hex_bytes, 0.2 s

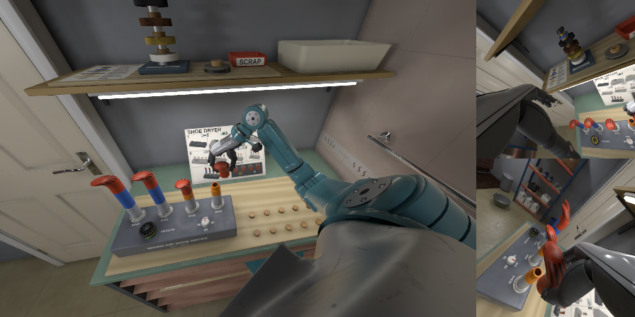R -53 397 417, 0 100 0, -100 0 1, 32, tips 15 21 124, 22 69 126, 4 69 125. L -192 -53 247, 0 100 0, 67 0 -74, 96, tips 15 12 123, 21 -106 124, 4 -106 125. Base. Camera 678, 0 64 77, 100 0 0

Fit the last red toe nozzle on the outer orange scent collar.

8668FE7A08027FB61BD08800800800800800800800800800800800800800800800000800800800800800800800800800800800800
